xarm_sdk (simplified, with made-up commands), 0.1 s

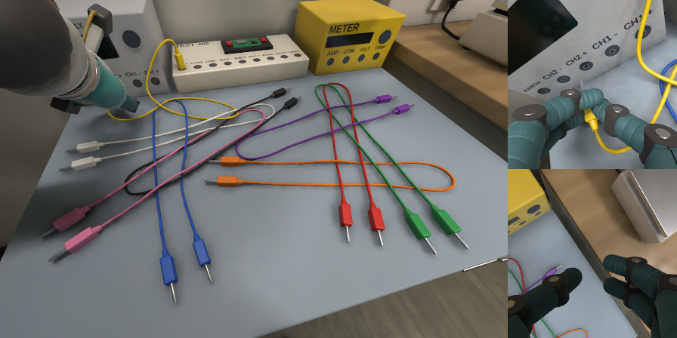R 451 -420 233, 15 -32 -94, -51 -84 20, 18, tips 0 -18 145, 12 18 147, -12 17 147. L 537 139 42, 75 17 -64, -27 -80 -53, 0, tips 0 8 145, 12 1 142, -12 -13 147. Base. Head -15 52. Camera 181 -19 236, 59 -15 -79, -25 -97 0
right.set_servo_cartesian([451.3, -419.9, 232.6, 167.8, -16.6, -27.8])
right.set_gripper_position(124)
right.move_thumb(0.0, -18.0, 145.2)
right.move_index(11.5, 17.7, 146.5)
right.move_middle(-11.5, 17.3, 146.7)
left.set_servo_cartesian([537.4, 139.2, 41.6, -140.3, -33.7, -43.6])
left.set_gripper_position(0)
left.move_thumb(0.0, 7.7, 145.3)
left.move_index(11.5, 1.4, 142.4)
left.move_middle(-11.5, -12.6, 147.3)
base.move(0.0, 0.0, 0.0)
head.move(-14.6, 52.3)

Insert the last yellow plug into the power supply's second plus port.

right.set_servo_cartesian([451.3, -419.8, 232.4, 167.8, -16.6, -27.8])
right.move_index(11.5, 17.8, 146.9)
right.move_middle(-11.5, 17.9, 146.3)
left.set_servo_cartesian([538.2, 135.8, 40.2, -140.0, -34.1, -44.5])
left.move_thumb(0.0, -3.4, 140.2)
left.move_index(11.5, 3.6, 141.9)
left.move_middle(-11.5, 7.8, 137.6)
base.move(-0.1, -0.2, 0.0)
head.move(-14.4, 52.3)
